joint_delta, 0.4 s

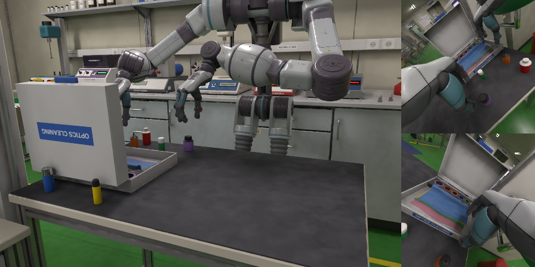R joints 11 58 -13 121 31 -60 38, 586 -385 131, 12 -1 -99, 99 -1 12, 70, tips 21 13 153, 30 102 154, 6 104 155. L joints 63 18 -86 125 17 -98 79, 440 -157 143, 2 -1 -100, -97 26 -3, 64, tips 21 -18 153, 30 -102 155, 6 -102 155. Torso joints 552. Base. Camera 1510 387 377, -88 -41 -25, -42 91 -3

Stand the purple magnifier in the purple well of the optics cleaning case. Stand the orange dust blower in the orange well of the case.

R411541542561519484538494t500503499i500496500m500497500 L491496490483499536481498t500500500i500502500m500503500
